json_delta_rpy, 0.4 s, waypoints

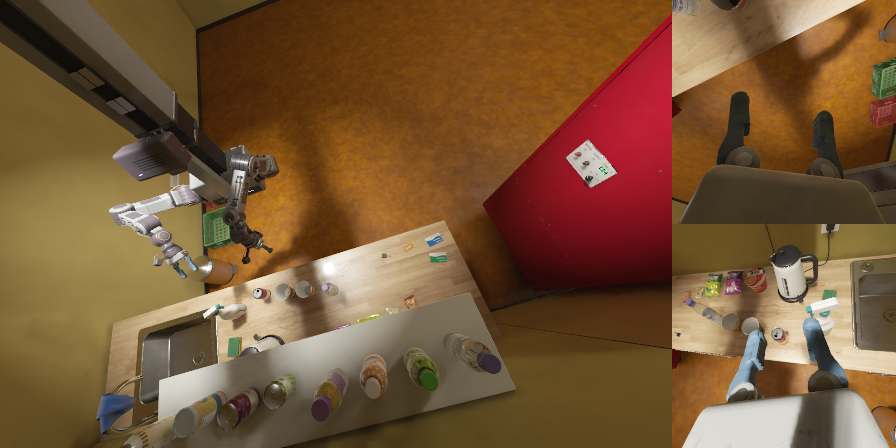R 456 -205 454, 80 22 -56, 26 -96 0, 42. L 429 113 391, 2 -2 -100, -63 -78 1, 72. Base. Camera 814 536 1308, -38 -7 -92, 27 95 -18

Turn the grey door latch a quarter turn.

{"right": {"position": {"x": 0.0, "y": 0.2, "z": -0.1}, "rotation": {"roll": 0.0, "pitch": 0.3, "yaw": -0.3}}, "left": {"position": {"x": 0.0, "y": 0.2, "z": -0.2}}, "base": {"forward": -58.0, "left": 117.5, "turn_left": 0.2}}
